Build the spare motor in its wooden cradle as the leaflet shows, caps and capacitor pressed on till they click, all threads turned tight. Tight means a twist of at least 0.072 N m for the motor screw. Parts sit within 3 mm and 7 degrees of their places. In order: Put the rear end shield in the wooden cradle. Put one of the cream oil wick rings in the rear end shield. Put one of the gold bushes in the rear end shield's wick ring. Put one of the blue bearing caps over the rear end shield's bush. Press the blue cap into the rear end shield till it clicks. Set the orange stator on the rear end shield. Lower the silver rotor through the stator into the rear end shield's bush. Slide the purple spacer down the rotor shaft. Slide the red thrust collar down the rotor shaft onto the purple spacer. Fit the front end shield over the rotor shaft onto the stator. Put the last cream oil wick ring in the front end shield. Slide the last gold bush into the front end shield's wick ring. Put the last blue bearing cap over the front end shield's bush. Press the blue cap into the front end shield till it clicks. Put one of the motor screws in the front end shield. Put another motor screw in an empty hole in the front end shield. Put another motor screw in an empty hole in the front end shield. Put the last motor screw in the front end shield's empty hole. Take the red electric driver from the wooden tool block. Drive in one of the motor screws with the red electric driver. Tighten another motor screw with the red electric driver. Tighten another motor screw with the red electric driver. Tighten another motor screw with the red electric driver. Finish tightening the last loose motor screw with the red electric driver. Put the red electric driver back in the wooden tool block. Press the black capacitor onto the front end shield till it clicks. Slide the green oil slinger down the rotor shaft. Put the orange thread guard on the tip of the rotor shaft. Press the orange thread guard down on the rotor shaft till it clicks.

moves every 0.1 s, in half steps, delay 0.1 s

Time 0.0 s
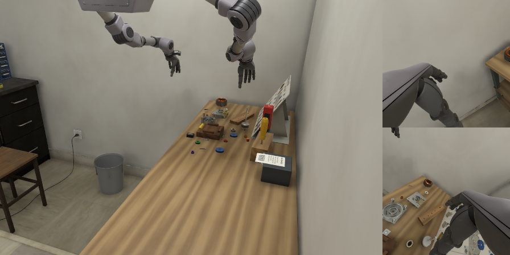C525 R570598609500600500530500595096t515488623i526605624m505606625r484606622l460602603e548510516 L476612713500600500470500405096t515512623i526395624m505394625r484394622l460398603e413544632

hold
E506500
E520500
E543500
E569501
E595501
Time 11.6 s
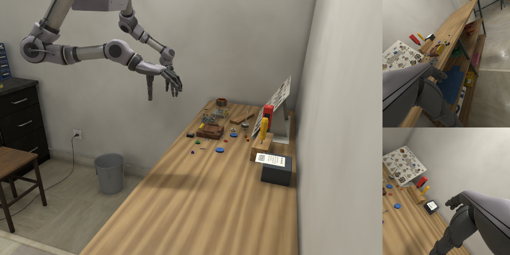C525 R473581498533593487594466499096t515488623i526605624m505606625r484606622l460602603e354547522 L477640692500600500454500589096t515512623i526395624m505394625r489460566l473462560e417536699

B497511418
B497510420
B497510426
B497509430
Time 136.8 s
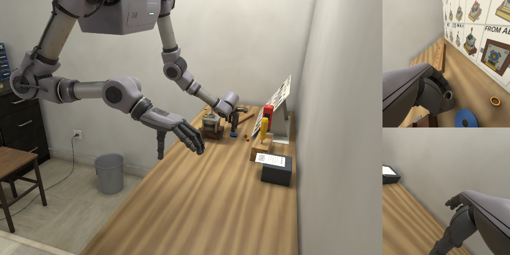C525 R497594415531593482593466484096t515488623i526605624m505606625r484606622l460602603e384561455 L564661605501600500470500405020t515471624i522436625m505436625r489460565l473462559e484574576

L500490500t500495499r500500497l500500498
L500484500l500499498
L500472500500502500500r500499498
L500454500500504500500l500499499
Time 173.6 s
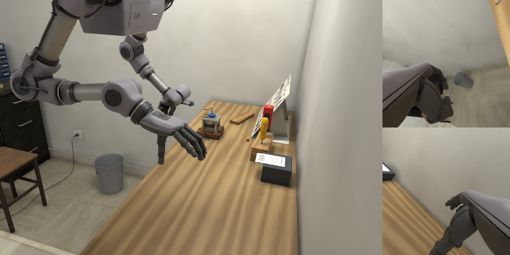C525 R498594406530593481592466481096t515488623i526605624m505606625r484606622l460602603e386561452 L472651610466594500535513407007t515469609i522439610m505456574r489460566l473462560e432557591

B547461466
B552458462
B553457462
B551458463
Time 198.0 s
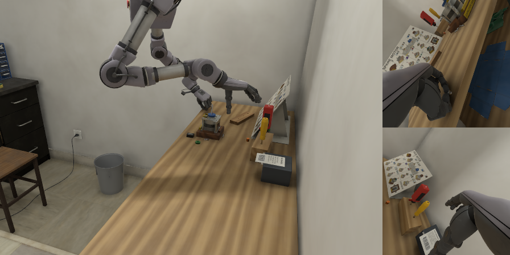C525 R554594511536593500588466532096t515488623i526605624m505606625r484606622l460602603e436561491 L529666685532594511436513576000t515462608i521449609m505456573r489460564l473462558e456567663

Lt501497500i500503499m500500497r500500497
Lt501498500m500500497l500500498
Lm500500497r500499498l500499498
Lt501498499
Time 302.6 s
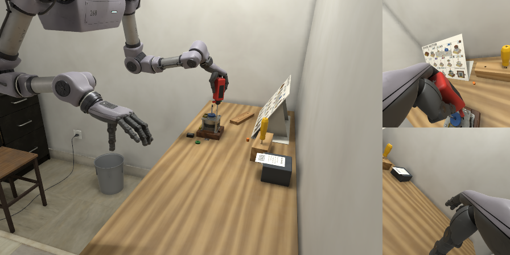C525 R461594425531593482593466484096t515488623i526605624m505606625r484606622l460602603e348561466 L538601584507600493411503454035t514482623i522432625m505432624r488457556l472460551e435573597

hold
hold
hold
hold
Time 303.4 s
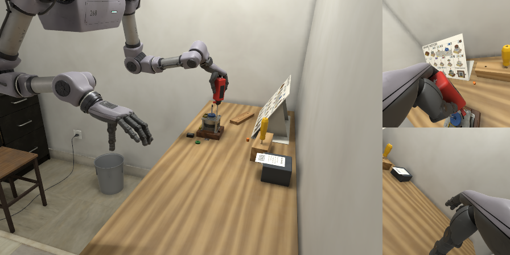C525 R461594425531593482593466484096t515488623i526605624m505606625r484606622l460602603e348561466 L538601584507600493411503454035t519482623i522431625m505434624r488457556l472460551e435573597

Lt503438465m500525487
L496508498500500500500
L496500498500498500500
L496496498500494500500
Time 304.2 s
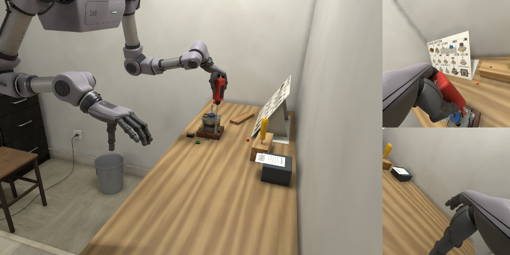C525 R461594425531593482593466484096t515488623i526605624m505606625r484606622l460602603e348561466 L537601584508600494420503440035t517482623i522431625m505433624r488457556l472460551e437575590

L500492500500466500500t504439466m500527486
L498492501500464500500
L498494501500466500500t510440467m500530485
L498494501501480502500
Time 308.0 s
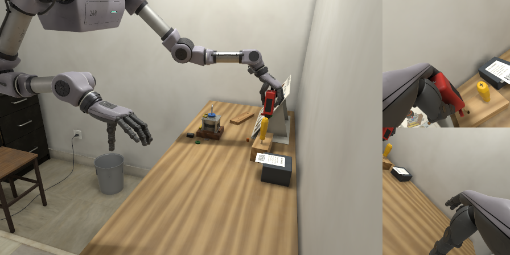C525 R461594425531593482593466484096t515488623i526605624m505606625r484606622l460602603e348561466 L595607555499600490408503540035t513482623i522432625m505432624r488457556l472460551e493553571

L500506500
L503504500
L503504500
L503504500
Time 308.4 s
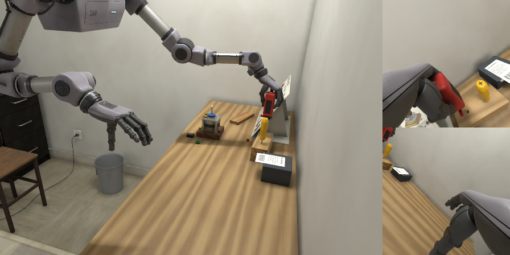C525 R461594425531593482593466484096t515488623i526605624m505606625r484606622l460602603e348561466 L595609555499600490408503540035t513482623i522432625m505432624r488457556l472460551e494553571

L500504500
hold
Lt513438464i498529487m500528485
hold
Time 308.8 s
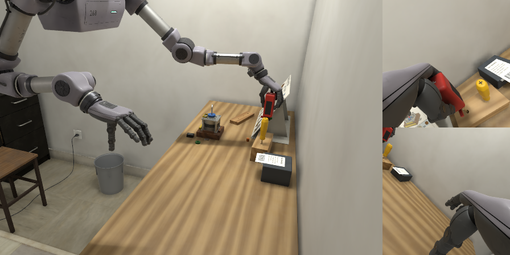C525 R461594425531593482593466484096t515488623i526605624m505606625r484606622l460602603e348561466 L595610555499600490408503540035t513482623i522432625m505432624r488457556l472460551e494553571

hold
L500518500
L500538500
L500548500
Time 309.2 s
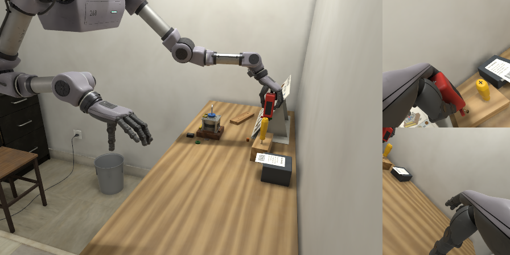C525 R461594425531593482593466484096t515488623i526605624m505606625r484606622l460602603e348561466 L595611555499600490408503540035t515482623i522432625m505433624r488457556l472460551e494552570

L501544502
L503538500
L500532500
L502518499
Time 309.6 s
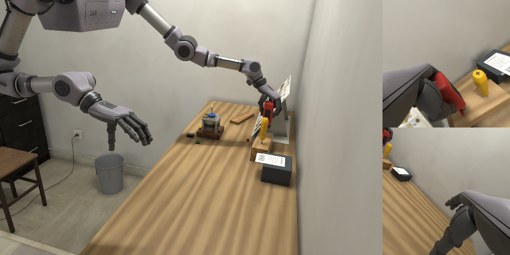C525 R461594425531593482593466484096t515488623i526605624m505606625r484606622l460602603e348561466 L595621555499600490408503540035t516482623i522432625m505433624r488457556l472460551e497549568

L500510500
L503504500
hold
hold
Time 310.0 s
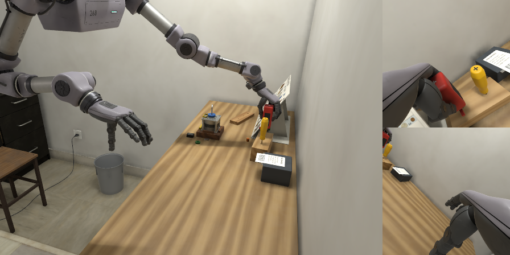C525 R461594425531593482593466484096t515488623i526605624m505606625r484606622l460602603e348561466 L595624555499600490408503540035t516482623i522432625m505433624r488457556l472460551e499547567

L500500500
hold
hold
L501498502498502501500t506447477i498523492m500521490
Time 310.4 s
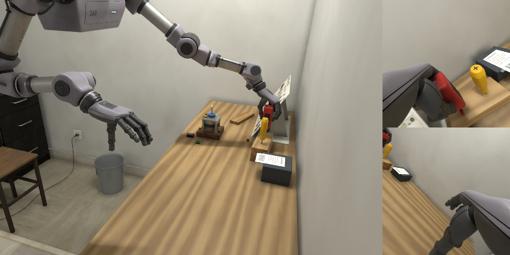C525 R461594425531593482593466484096t515488623i526605624m505606625r484606622l460602603e348561466 L595624555499600490408503540035t516482623i522432625m505433624r488457556l472460551e499547567

Lt502481496i499508498m500508497
L501498502500502500500t500501500i500499500m500501500
Lm500501500
Lt500500499m500500499
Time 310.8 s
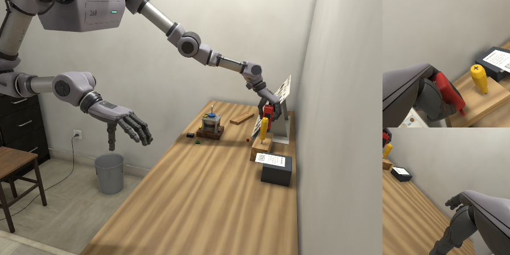C525 R461594425531593482593466484096t515488623i526605624m505606625r484606622l460602603e348561466 L595624555499599490409503541039t515485624i523430625m505431625r488457556l472460551e500546567

Lt500499500i500499500m500499500
Lt501501500i500497500m500497500
Lt500504500i501493500m500493500r500501503l500501502
Lt500504500i501490500m500490500r500502506l501502505
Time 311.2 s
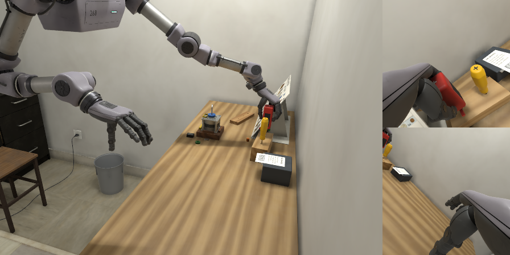C525 R461594425531593482593466484096t515488623i526605624m505606625r484606622l460602603e348561466 L595624555499599490409503541042t516486624i523428625m505429625r488457556l472460551e500546567

L500498500i501490500m500490500r500503507l501502506
L500484500i501495500m500494500r500502506
L500466500t500499500i500499500m500498500r500501504l500500503
L498448501t500499500l500500502
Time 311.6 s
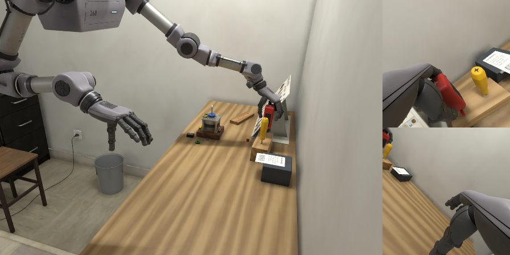C525 R461594425531593482593466484096t515488623i526605624m505606625r484606622l460602603e348561466 L595622555499599490409503541056t515489624i524418625m505418625r489460564l473462557e499547568

L500440500t500499500
L500438500t500499501r500500501
L500446500
L500452503
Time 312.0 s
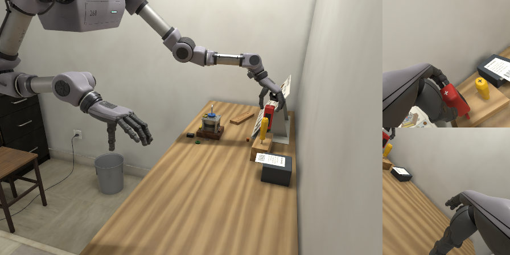C525 R461594425531593482593466484096t515488623i526605624m505606625r484606622l460602603e348561466 L595610555499600490409503541055t515488624i524418625m505419625r489460566l473462559e494552570

L501464502
L500478500
hold
hold
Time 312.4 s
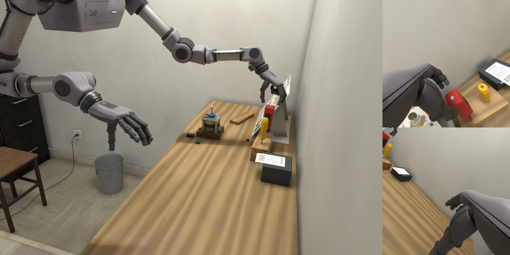C525 R461594425531593482593466484096t515488623i526605624m505606625r484606622l460602603e348561466 L595604555499599490409503541054t515488625i524418625m505419625r489460566l473462559e493553572

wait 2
Lt499503500i500497501m500505499
Lt499510501i501489502m500520489
Lt500518500i502482500m500533471
Lt501520498i502482498m500530456
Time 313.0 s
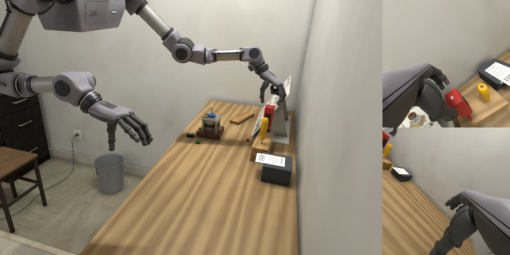C525 R461594425531593482593466484096t515488623i526605624m505606625r484606622l460602603e348561466 L595604555499599490409503541056t515491625i524414627m505426622r489460566l473462559e494553572

Lt500515498i501488498m500516463
Lt500508498
Lm500501493
Lt500501500
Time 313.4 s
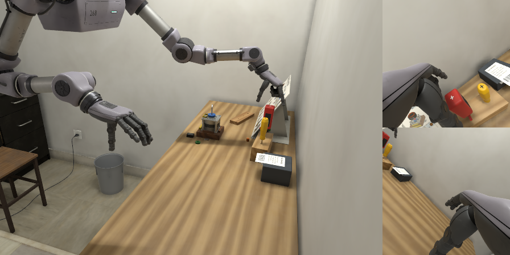C525 R461594425531593482593466484096t515488623i526605624m505606625r484606622l460602603e348561466 L595604555499599490409503541071t515512623i526395625m505456576r489460566l473462559e494553572

hold
hold
hold
L496482501502506499500t500498501i499504501
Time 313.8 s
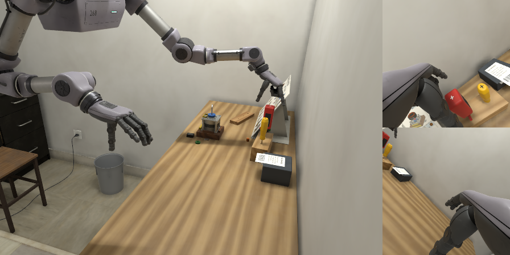C525 R461594425531593482593466484096t515488623i526605624m505606625r484606622l460602603e348561466 L595604555499599490409503541072t515512623i526395625m505457574r489460566l473462559e494553572

L487470503502514499500t500495501i499508501
L462474512503520497500t500492502i499510501
L435492520502526499500t500490501i499510500
L413506528502532499500t500489500i499510500
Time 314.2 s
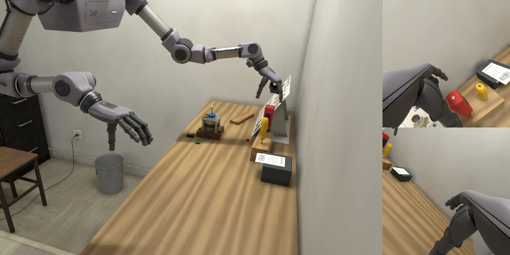C525 R461594425531593482593466484096t515488623i526605624m505606625r484606622l460602603e348561466 L590599557500600492414504550061t515506624i525405626m505457574r489460566l473462559e488557578

L409512530503534497500t500490500i499510500
L404516531503536497500t500491500i499510500
L402518530502536499500t500491500i500504500
L400518532502538499500t500497500i500504500
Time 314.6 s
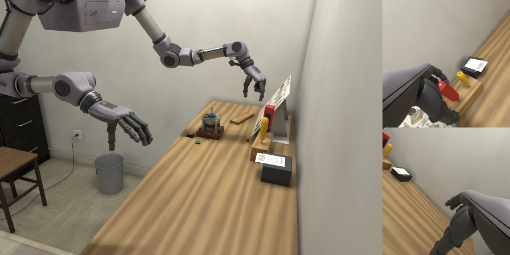C525 R461594425531593482593466484096t515488623i526605624m505606625r484606622l460602603e348561466 L571601562500600494428504570042t515493625i524418626m505457574r489460566l473462559e474563593

L403518532500536497500t500498500
L402518530500536497500t500498500
L403516532502536499500i500501500
L403516532502536499500
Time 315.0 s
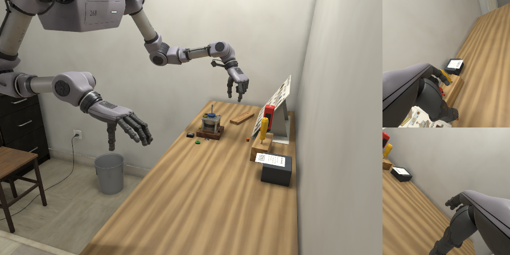C525 R461594425531593482593466484096t515488623i526605624m505606625r484606622l460602603e348561466 L554605568501600496446505584037t515490625i523420626m505457574r489460566l473462559e463563606

L404516531502536499500t500498500i500505500
L403518532502536499500t501484498i499518497m500500498r500500498l500500499
L403518532502536499500t500499500i500499500m500499500r500500501l500500501
L403516532503536497500m500500501r500500501l500500501
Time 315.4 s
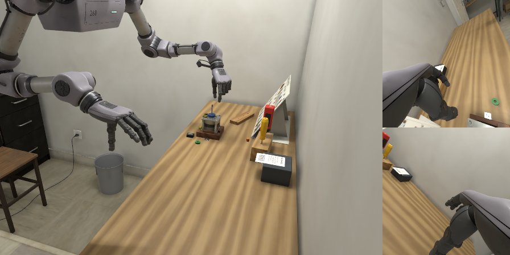C525 R461594425531593482593466484096t515488623i526605624m505606625r484606622l460602603e348561466 L532608575503600497472503596022t516481624i522431625m505457573r489460565l473462559e448553628

L404516531503536497500t499507500i501490501m500500501r500500501
L415514527502532499500
L423516525502528499500
L439520522502524499500
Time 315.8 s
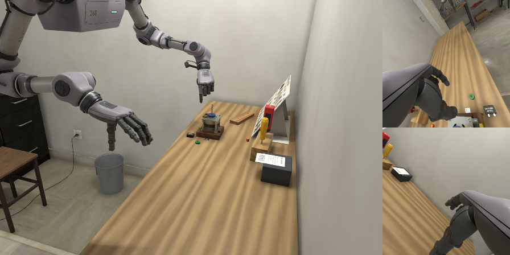C525 R461594425531593482593466484096t515488623i526605624m505606625r484606622l460602603e348561466 L515611580504600499493502600033t515487624i523421626m505456574r489460566l473462560e443542638

L457526514500518500500
L475528508500514500500
L490524504500510500500
L497516500500506500500
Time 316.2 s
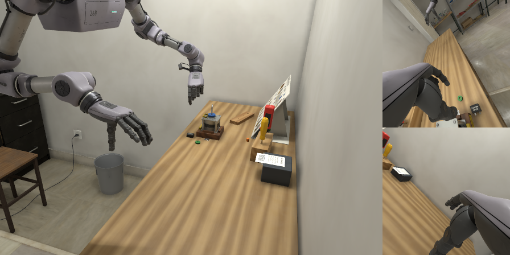C525 R461594425531593482593466484096t515488623i526605624m505606625r484606622l460602603e348561466 L505616584505600498508501600033t515487624i523421626m505456574r489460566l473462560e439539640

hold
hold
hold
R500504500 L500502500
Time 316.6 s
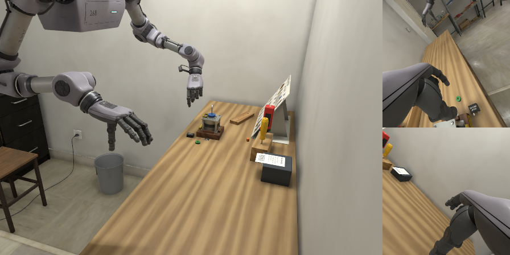C525 R461594425531593482593466484096t515488623i526605624m505606625r484606622l460602603e348561466 L505618584505600498509501600033t515487624i523421626m505456574r489460566l473462560e439541640

R500514500e500514500 L500514500e500514500
R500530500e500532500 L500530500e501530502
R500544500e500544500 L500546500e500546500
R500554500e501546502 L500554500e496556493
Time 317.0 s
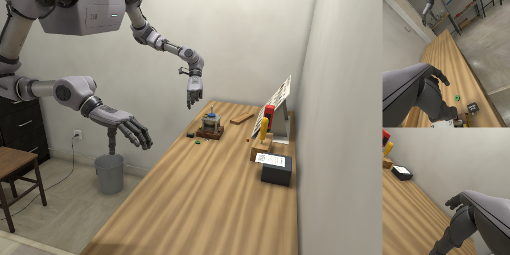C525 R461598425531593482593466484096t515488623i526605624m505606625r484606622l460602603e348564466 L505622584505600498509501600033t515487624i523421626m505456574r489460566l473462560e439544639

R500554500e500544503 L500554500e495556491
R500548500e500542500 L500548500e499548496
R500542500e500542500 L501542502e501542502
R500544500e500544500 L500542500e500542500
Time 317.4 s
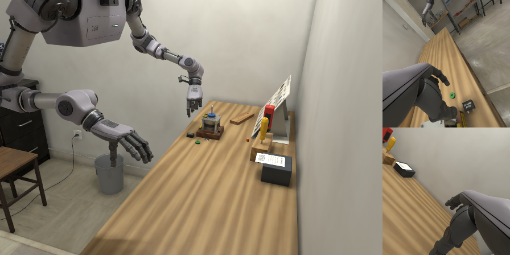C525 R461610425531593482593466484096t515488623i526605624m505606625r484606622l460602603e348575467 L505634584505600498509501600033t515487624i523421626m505456574r489460566l473462560e438557638

R500540500e500542500 L500538500e501540502
R500540500e500542500 L500540500e501540502
R500540500e499542498 L500540500e501542502
R500536500e499542498 L500536500e502536506
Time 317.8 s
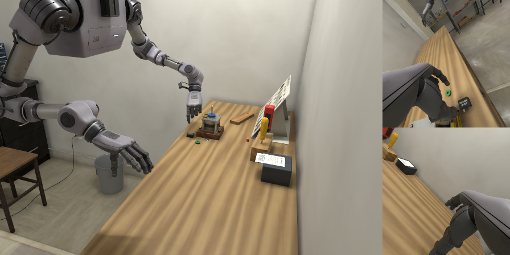C525 R461619425531593482593466484096t515488623i526605624m505606625r484606622l460602603e348584467 L505642584505600498509501600033t515487624i523421626m505456574r489460566l473462560e438565638

R500522500e499536496 L500524500e505520512
R500508500
hold
hold
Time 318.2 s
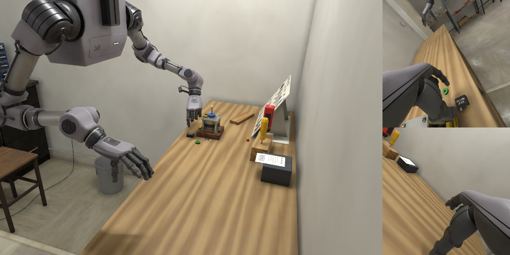C525 R461621425531593482593466484096t515488623i526605624m505606625r484606622l460602603e348588466 L505645584505600498509501600033t515487624i523421626m505456574r489460566l473462560e439568640

hold
L500500500
L500506500
L500516500
R500500500 L500524500
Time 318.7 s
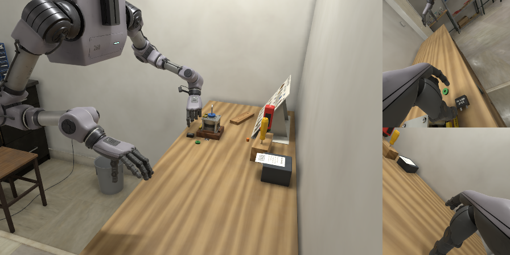C525 R461622425531593482593466484096t515488623i526605624m505606625r484606622l460602603e348588466 L505646584505600498509501600033t515487624i523421626m505456574r489460566l473462560e439569639

L499524498502502499500
L499518498
hold
hold
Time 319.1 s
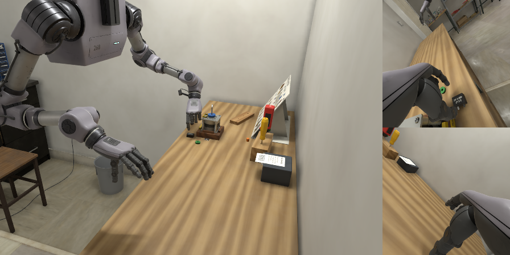C525 R461621425531593482593466484096t515488623i526605624m505606625r484606622l460602603e348588466 L505650584505600499510500599033t515487624i523421626m505456574r489460566l473462560e437573636

hold
L501514502498494501500t500496500i500503500
L500528503496490501500t500493500i499506499l500500499
L500536503494490500500t502473495i498526494m500500498r500500498l500500498
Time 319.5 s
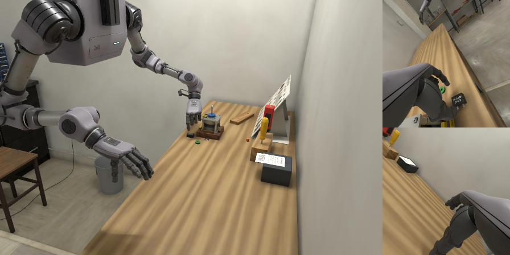C525 R461621425531593482593466484096t515488623i526605624m505606625r484606622l460602603e348588466 L505651584505600499509501600032t515486624i523421626m505456574r489460566l473462560e437574635

L498534501497494500500t500499500i500501500m500501500r500500499l500501500
L501530502t500505501i501495501m500500501l500500501
L502524499500498500500m500500501r500500501l500500501
L502520499
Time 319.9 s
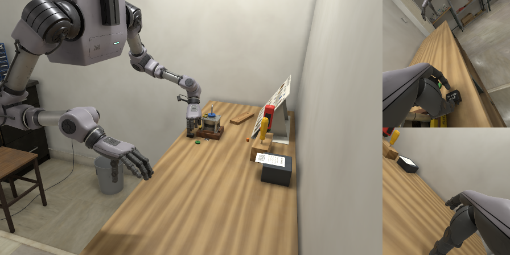C525 R461622425531593482593466484096t515488623i526605624m505606625r484606622l460602603e348588466 L505658584505600497504503600019t515477624i523429625m505457574r489460565l473463559e435579631

L500514500
L502508499
hold
L500500500
